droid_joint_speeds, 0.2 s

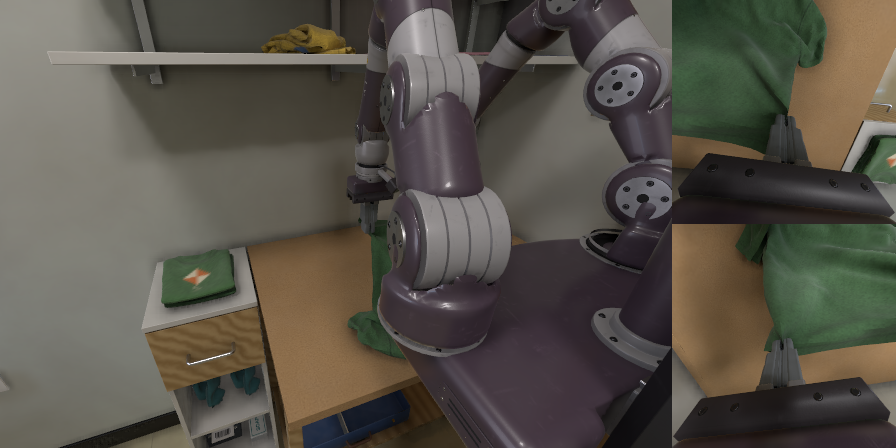R joints -9 30 0 115 0 36 11, 427 -133 990, -1 -1 -100, 3 100 -1, 3. L joints -14 36 -12 124 0 32 10, 413 101 981, 0 0 -100, 7 100 0, 3. Torso joints 735. Base. Camera -170 399 1322, 83 -31 -46, -35 -94 0

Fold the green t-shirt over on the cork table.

[0.00, 0.37, 0.00, -0.40, 0.05, 0.01, -0.07, 1.00, 0.11, 0.33, 0.03, -0.35, 0.00, 0.00, -0.09, 1.00, 0.000, 0.000, 0.000, 0.00]
